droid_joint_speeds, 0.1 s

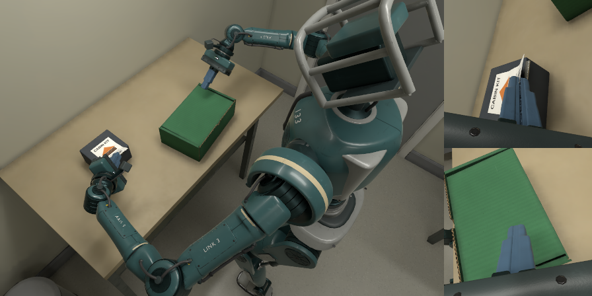R joints 63 41 -64 87 -76 66 -53, 526 -94 142, 5 71 -70, 100 -6 1, 0. L joints 33 61 -41 82 -53 43 -136, 563 309 107, 56 -71 -42, -58 2 -81, 0. Torso joints 439. Base. Camera -5 572 973, 31 -48 -82, -80 -60 5

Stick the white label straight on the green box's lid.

[0.00, -0.01, 0.00, -0.02, 0.00, 0.00, -0.01, 1.00, 0.22, 0.31, 0.02, 0.36, -0.08, 0.05, 0.49, 1.00, 0.000, 0.000, 0.000, 0.00]
